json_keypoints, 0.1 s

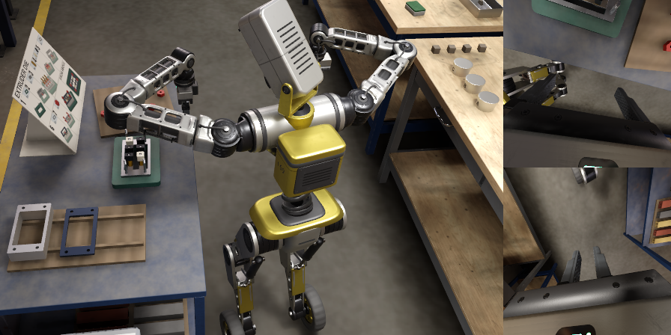R 362 -238 183, 0 -1 -100, 21 98 0, 24. L 360 243 181, 0 0 -100, 98 -21 0, 110. Base. Camera -993 627 1320, 64 -31 -71, -38 -92 6
{"right": {"points": [361.3, -236.9, 303.1, 357.1, -259.0, 183.2, 366.1, -216.0, 183.0]}, "left": {"points": [360.0, 243.5, 300.6, 423.6, 229.7, 180.7, 296.8, 257.0, 180.5]}, "base": [0.0, 0.0, 0.000]}

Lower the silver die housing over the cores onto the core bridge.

{"right": {"points": [361.0, -237.3, 303.1, 356.8, -259.4, 183.2, 365.8, -216.4, 183.0]}, "left": {"points": [360.0, 243.1, 300.7, 423.6, 229.3, 180.8, 296.8, 256.7, 180.6]}, "base": [-0.2, 0.0, 0.068]}
